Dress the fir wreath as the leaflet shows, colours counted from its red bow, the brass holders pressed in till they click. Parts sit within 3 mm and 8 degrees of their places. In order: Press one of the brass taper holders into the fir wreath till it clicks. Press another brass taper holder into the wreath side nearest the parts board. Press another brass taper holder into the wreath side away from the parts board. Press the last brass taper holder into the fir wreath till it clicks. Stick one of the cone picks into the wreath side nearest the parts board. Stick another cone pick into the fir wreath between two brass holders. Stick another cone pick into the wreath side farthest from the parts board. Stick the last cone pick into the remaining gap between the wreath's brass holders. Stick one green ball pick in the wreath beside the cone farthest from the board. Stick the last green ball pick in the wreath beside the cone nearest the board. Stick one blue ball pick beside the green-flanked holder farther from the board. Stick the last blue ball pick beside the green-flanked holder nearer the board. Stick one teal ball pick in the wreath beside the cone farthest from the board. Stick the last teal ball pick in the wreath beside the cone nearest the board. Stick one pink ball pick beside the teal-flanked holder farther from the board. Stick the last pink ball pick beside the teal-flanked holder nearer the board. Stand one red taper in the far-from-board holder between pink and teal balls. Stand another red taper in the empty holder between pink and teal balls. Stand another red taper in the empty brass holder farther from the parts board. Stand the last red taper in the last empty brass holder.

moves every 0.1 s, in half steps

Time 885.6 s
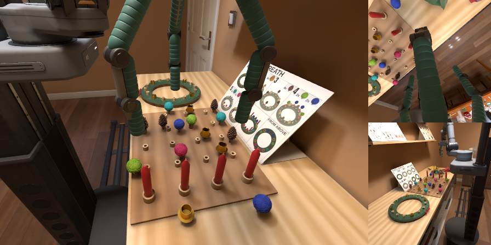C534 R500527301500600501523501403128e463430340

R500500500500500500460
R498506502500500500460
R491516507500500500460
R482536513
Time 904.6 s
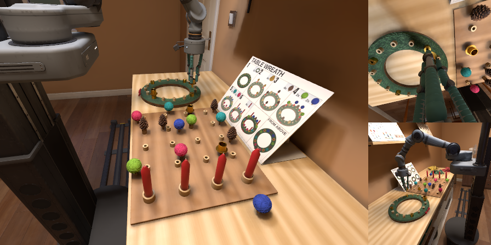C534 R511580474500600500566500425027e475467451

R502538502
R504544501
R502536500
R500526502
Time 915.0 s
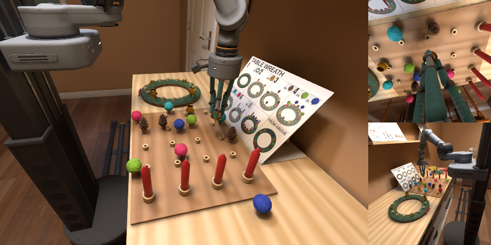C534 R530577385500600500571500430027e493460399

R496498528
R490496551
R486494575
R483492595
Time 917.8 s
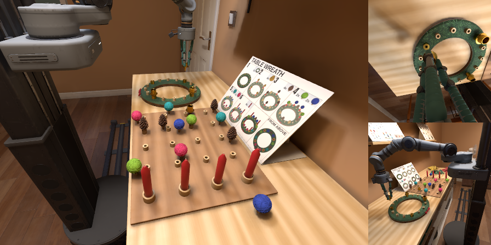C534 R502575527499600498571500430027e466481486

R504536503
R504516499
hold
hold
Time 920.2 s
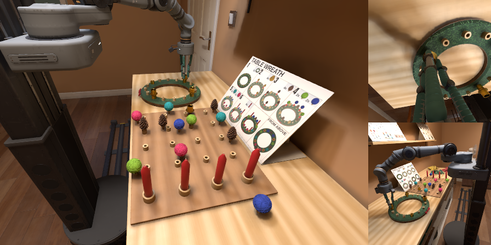C534 R501593527500600500571500430029e467494487

hold
hold
R498498502
R498488502
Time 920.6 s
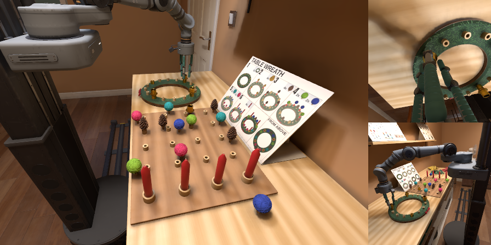C534 R502593527500600500571500430042e467494487

R500474500
R501450494
R500432484500500500504e493436495
R503432456500498500500e491418480
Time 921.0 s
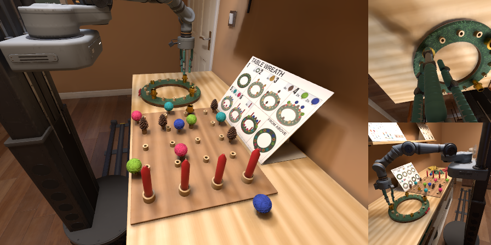C534 R502583526500600500571500430042e466484486

R502448423
R505470402498496502500
R506488394498496502500
R507500392498496502500
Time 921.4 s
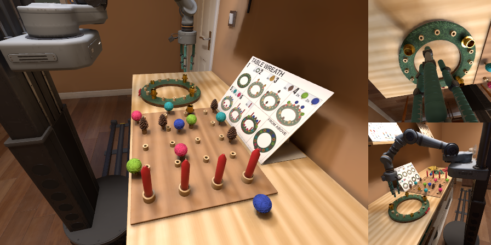C534 R503576507500600501573500431046e467467477

R505500391498496500500
R505498389498496500500
R505496389498496502500
R507498392498496502500e513478441
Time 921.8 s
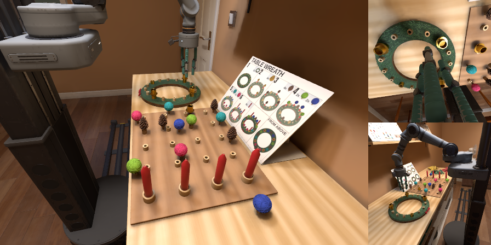C534 R505575484501600501575500434046e470458465

R509498392498496502500
R505498391500496502500
R505498389500496500500
R507498390498496500500
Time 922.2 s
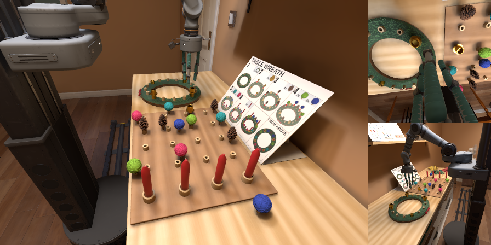C534 R507575460500600501577500436046e474453450

R507500392498496502500
R506510394498496502500
R505524400498496500500
R505546430498496500500
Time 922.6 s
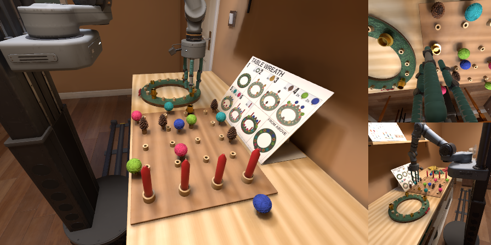C534 R509577438500600501579500439046e479452435

R502562462
R500554488500498500500
R500534498e510530498
R500516500e500516502
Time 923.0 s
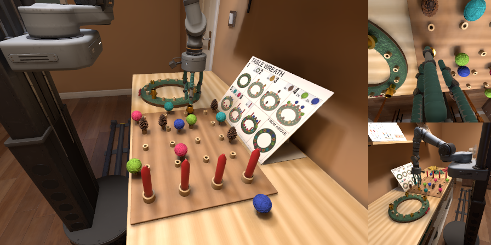C534 R509587433500600501580501440046e485460432

hold
hold
hold
R498508500
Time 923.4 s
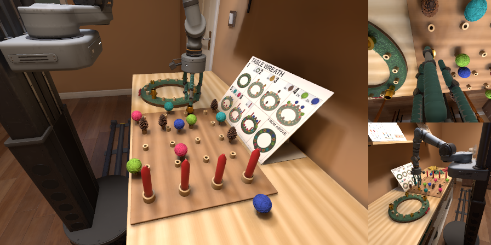C534 R509589433500600501580500440046e485461432

R494518499
R494532499
R496540499
R498536498
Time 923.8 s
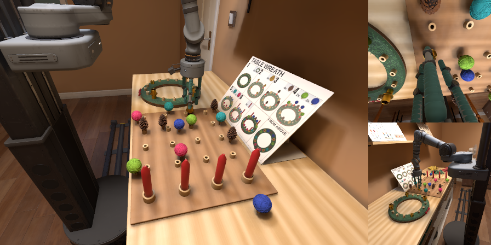C534 R508594432500600501580500440046e487466432

R500524498
R500510500
hold
hold
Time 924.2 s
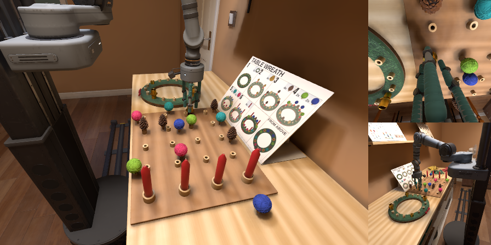C534 R508598432500600501580500440046e488469432

R500500500500500500475
hold
hold
hold
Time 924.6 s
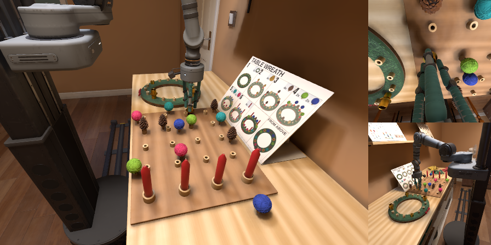C534 R508598432500600501580500440035e488469432

hold
hold
hold
hold
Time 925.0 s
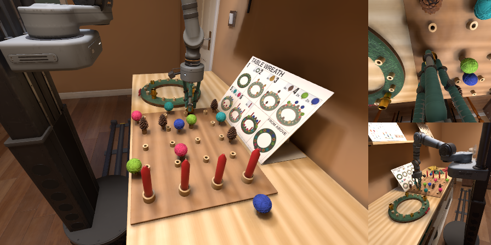C534 R508598432500600501580500440027e488469432

R500500500500500500490
hold
R500498500
R500490500
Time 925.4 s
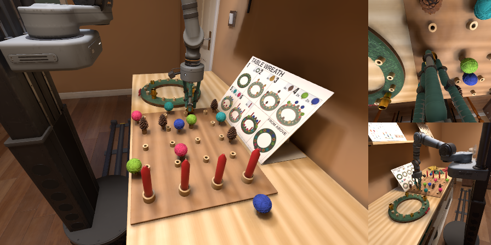C534 R508598432500600501580500440027e488469432

R500476502
R497450504
R492430511
R477428533
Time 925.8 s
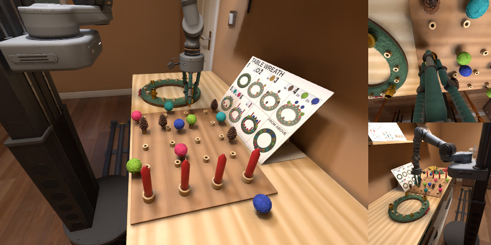C534 R507588433501600501580500440027e484460432

R463438557
R452458578
R444476588
R442484590
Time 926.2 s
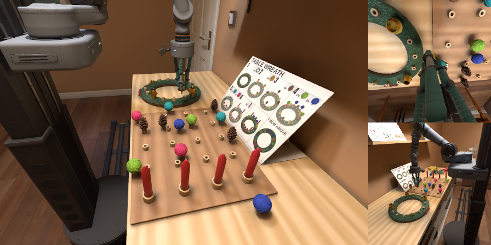C534 R495578450501600500580500440027e473451444

R442484590
R442486588
R442486588
R444484588
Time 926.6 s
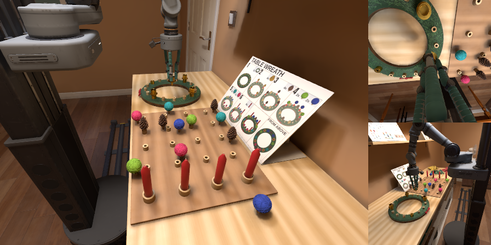C534 R483575469500600500580500440027e461448457

R444484588
R444484590e437496553
R442486590
R442484590
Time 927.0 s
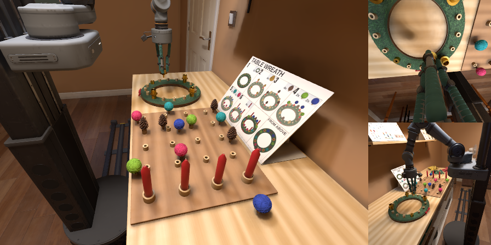C534 R471572486500600500580500440027e448447469

R442484588
R444486588
R444488588
R444496588
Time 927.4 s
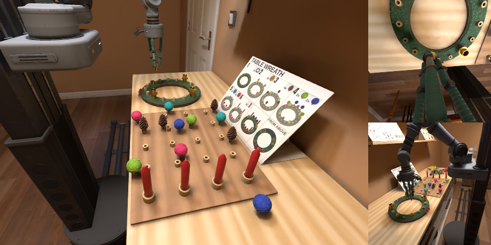C534 R457569507500600500580500440027e436447479

R445510583
R461538559
R481558531
R494554513
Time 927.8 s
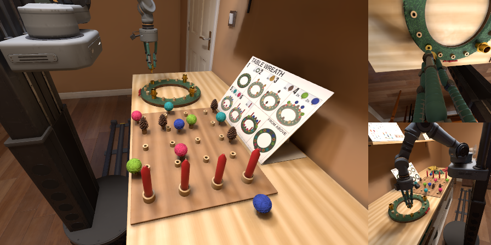C534 R449577518500600499580499440027e431455488

R500534502
R500516498
R500504498500500500500
hold
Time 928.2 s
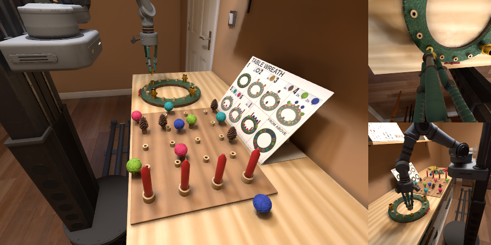C534 R449580518500600500580500440027e432458490

hold
hold
hold
R501510496
R501522494
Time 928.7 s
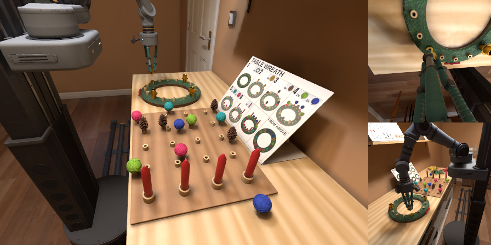C534 R449581518500600500580500440027e432459490

R501536494
R501542496
R500536498
R500526498
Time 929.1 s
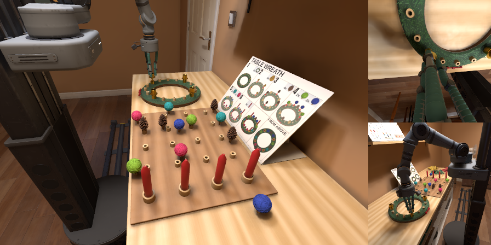C534 R450589517500600500580500440027e434464493

R500524500
R502530498
R502532498
R500534498
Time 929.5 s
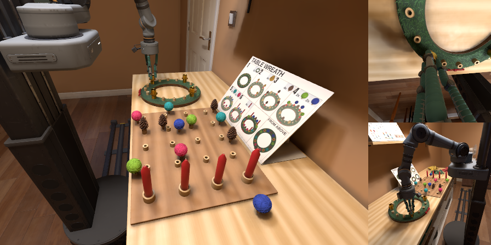C534 R450592517500600501580500440027e435467494

R500534498
hold
R502518498
R502512498
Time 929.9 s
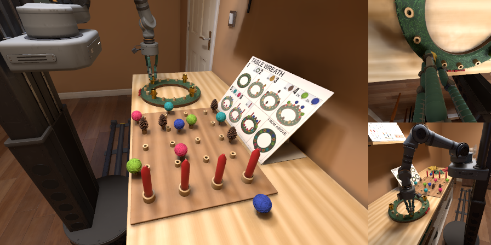C534 R450593517500600500580500440027e435468494

R502506498
R502500498
R502498498
Re496502497
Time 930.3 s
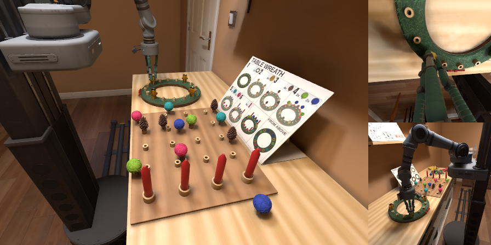C534 R450593517500600500580500440027e435467494

hold
hold
R500498498500500500515
hold
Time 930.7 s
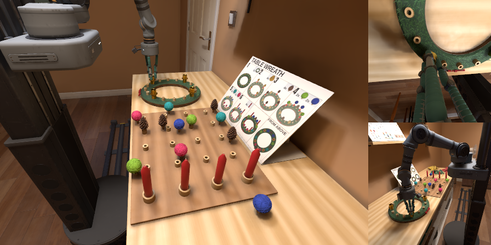C534 R450593517500600500580500440028e435468493

hold
R500500500
hold
hold
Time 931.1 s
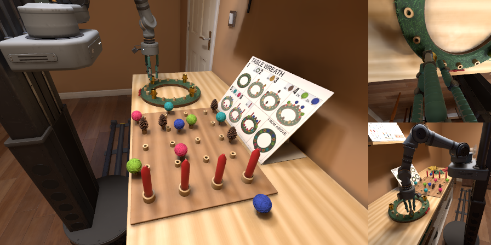C534 R450593516500600500580500440042e435467493

R500498500
R500488500
R500474500
R501450496
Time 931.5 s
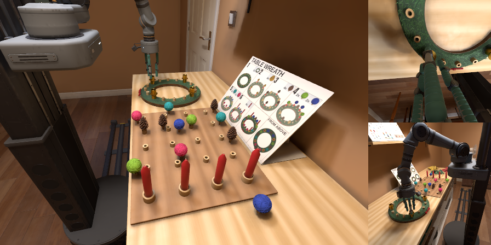C534 R450589516500600500580500440042e434465492

R502432484500500500514
R511432455
R518446424
R523470404
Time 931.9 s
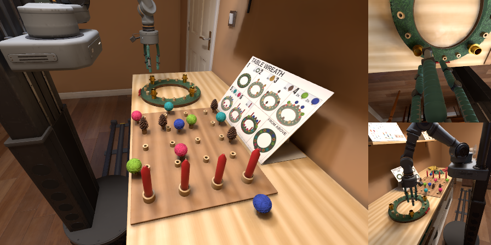C534 R453576505500600501580500440056e434452484

R524488394
R525496392e533478442
R525496392e530482438
R525494392e532484436
